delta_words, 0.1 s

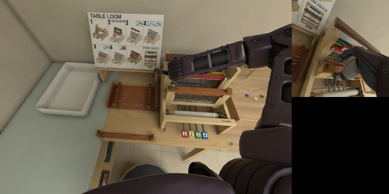R 144 469 398, 0 100 0, 50 0 87, 38, tips 12 14 104, 20 65 106, 5 65 105, -8 34 55, -18 33 50. Base. Head -10 56. Camera 1490, 0 83 56, 100 0 0

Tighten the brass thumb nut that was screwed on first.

R right 34 up 3 near 2 ccw 10 open 1t500499501i500500500m500501500r500500499l500500500 B500500500
